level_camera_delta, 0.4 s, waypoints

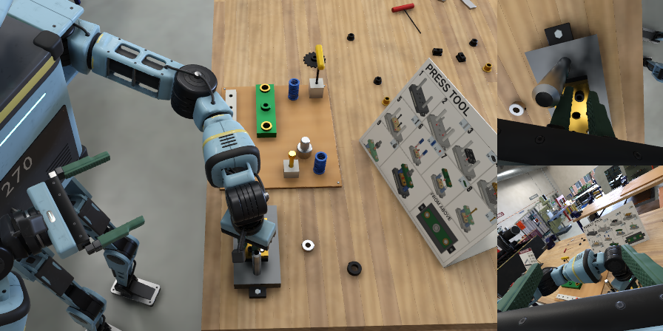R -223 648 411, 83 9 55, 50 33 -80, 110. L -24 1034 492, 1 100 0, -90 1 43, 20. Base. Camera 1102, -2 82 57, 100 3 0

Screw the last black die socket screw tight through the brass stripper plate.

R500500500 L500500499500501500480 B500500500
